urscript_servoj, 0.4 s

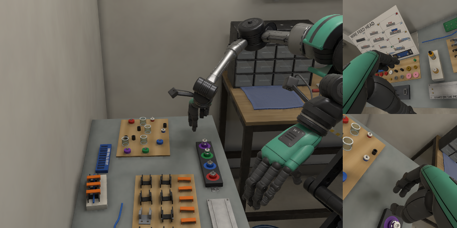R joints 74 78 -88 110 -123 105 -32, 374 -460 85, 3 -3 -100, -40 -92 1, 19, tips 15 30 124, 23 64 126, 6 64 125, -10 41 64, -22 40 57. L joints 66 34 -32 101 42 -103 34, 564 192 321, 0 0 -100, -100 0 0, 96, tips 15 12 123, 21 -106 124, 4 -106 125, -13 -107 122, -28 -104 102. Torso joints 283. Base. Camera 1029 693 827, -39 -79 -47, -90 44 0
servoj([1.2890, 1.3696, -1.5374, 1.9257, -2.1439, 1.8291, -0.5642]) # right
rq_move(205) # right
set_thumb([0.015, 0.030, 0.124]) # right
set_index([0.023, 0.064, 0.126]) # right
set_middle([0.006, 0.064, 0.125]) # right
set_ring([-0.010, 0.041, 0.064]) # right
set_little([-0.022, 0.040, 0.057]) # right
servoj([1.1585, 0.5910, -0.5609, 1.7644, 0.7333, -1.7981, 0.5900]) # left
rq_move(0) # left
set_thumb([0.015, 0.012, 0.123]) # left
set_index([0.021, -0.106, 0.124]) # left
set_middle([0.004, -0.106, 0.125]) # left
set_ring([-0.013, -0.107, 0.122]) # left
set_little([-0.028, -0.104, 0.102]) # left
set_torso([0.283])
set_base([0.000, 0.000, 0.0000])

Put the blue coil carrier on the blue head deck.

servoj([1.2796, 1.4656, -1.5350, 1.7444, -2.3068, 1.4658, -1.1357]) # right
rq_move(204) # right
set_index([0.024, 0.065, 0.125]) # right
set_ring([-0.010, 0.040, 0.066]) # right
set_little([-0.022, 0.040, 0.059]) # right
